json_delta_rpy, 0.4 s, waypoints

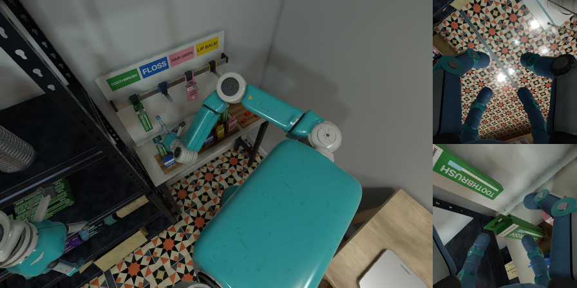R 555 -44 219, 86 -18 -47, -46 10 -88, 124, tips 0 -98 105, 35 0 123, 0 39 123, -35 0 123. L 294 359 516, 1 0 -100, 0 -100 0, 48, tips 0 31 123, 30 0 124, 0 -30 124, -30 0 124. Base. Camera 61 186 976, 33 -39 -86, -75 -67 1

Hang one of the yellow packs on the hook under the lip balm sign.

{"right": {"position": {"x": -81.3, "y": -20.1, "z": -108.5}, "rotation": {"roll": -0.3, "pitch": 1.2, "yaw": -0.5}, "thumb": {"thumb_x": 0.0, "thumb_y": -0.7, "thumb_z": -0.1}, "index": {"index_x": -0.3, "index_y": 0.0, "index_z": -0.1}, "middle": {"middle_x": 0.0, "middle_y": 0.6, "middle_z": -0.2}, "ring": {"ring_x": 0.1, "ring_y": 0.0, "ring_z": 0.1}}, "left": {"position": {"x": 0.1, "y": 0.0, "z": -0.1}, "grip": 0.39, "thumb": {"thumb_x": 0.0, "thumb_y": 0.3, "thumb_z": 0.1}, "index": {"index_x": 0.3, "index_y": 0.0, "index_z": 0.1}, "middle": {"middle_x": 0.0, "middle_y": -0.3, "middle_z": 0.1}, "ring": {"ring_x": -0.3, "ring_y": 0.0, "ring_z": 0.1}}, "base": {"forward": -0.2, "left": 0.0, "turn_left": 0.0}}
